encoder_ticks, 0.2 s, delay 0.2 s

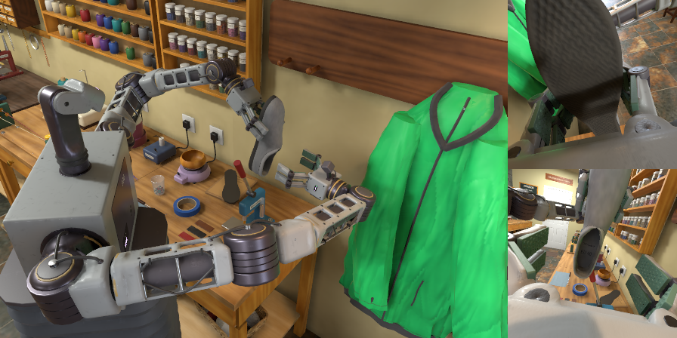R joints 96 1 -117 46 -150 -93 -100, 559 172 1339, -66 74 11, 73 67 -9, 112. L joints 54 90 -27 128 -65 52 -4, 504 240 1419, 56 -65 -52, -72 -69 8, 65. Torso joints 505. Camera 323 -795 2002, 11 81 -57, 99 -12 2
3146,2058,712,2575,342,993,914,112,2659,3070,1738,3506,1314,2644,2000,65,505

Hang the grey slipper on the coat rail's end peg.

3143,2057,712,2565,341,984,917,112,2659,3070,1738,3505,1314,2645,2000,63,505
